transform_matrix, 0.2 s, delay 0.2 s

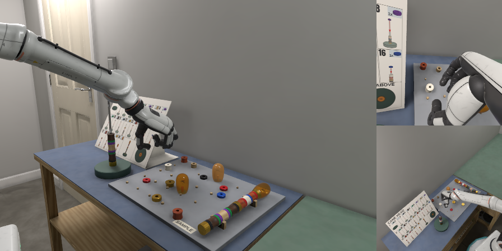R 646 154 108, 7 26 -96, 95 -32 -2, 22, tips 24 36 155, 24 97 157, 9 62 105, -14 57 94, -30 55 84. Base. Camera 220 -689 429, 54 80 -24, 83 -56 0
matrix: 0.317 0.946 0.067 0.646 0.911 -0.323 0.256 0.154 0.264 -0.020 -0.964 0.108; gripper: 0.022; thumb: 0.024 0.036 0.155; index: 0.024 0.097 0.157; middle: 0.009 0.062 0.105; ring: -0.014 0.057 0.094; little: -0.030 0.055 0.084
base: 0.000 0.000 0.000

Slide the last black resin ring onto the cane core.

matrix: 0.697 0.694 0.182 0.672 0.671 -0.720 0.178 0.126 0.254 -0.002 -0.967 0.100; gripper: 0.023; thumb: 0.023 0.036 0.155
